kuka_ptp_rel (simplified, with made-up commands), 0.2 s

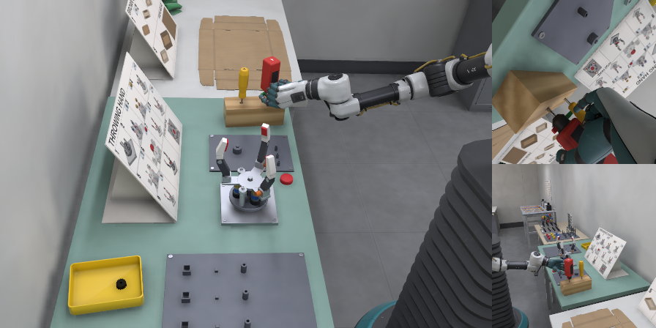R joints -10 49 84 -25 -29 -17, 448 -641 127, 32 -93 -18, 87 36 -34, 45, tips 15 5 124, 15 88 125, 6 43 74, -10 40 66, -21 38 59. Torso joints 398. Base. Camera 917 653 1013, -22 -72 -66, -97 25 6

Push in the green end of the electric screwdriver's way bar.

PTP_REL {A1 1.51, A2 -0.85, A3 -2.31, A4 -0.32, A5 1.61, A6 -0.77}
GRIP(45.5)
